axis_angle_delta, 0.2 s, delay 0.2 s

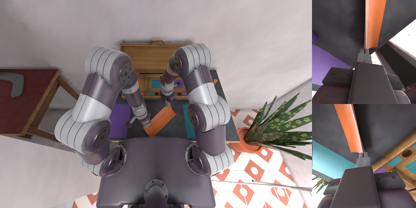R 412 -82 879, -11 -11 -99, 70 70 -15, 2. L 264 65 878, -12 -11 -99, -80 -59 16, 2. Base. Head 0 60. Camera 9 0 1576, 50 0 -87, 0 -100 0

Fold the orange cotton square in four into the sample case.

right position: 3.1 3.1 -4.8; rotation: 0.66 -0.75 -0.03 7.8; gripper: 0.5
left position: 3.0 3.2 -4.8; rotation: 0.56 -0.43 0.71 11.1; gripper: 0.0
base: 0.0 0.0 0.0
head: -0.1 -0.1
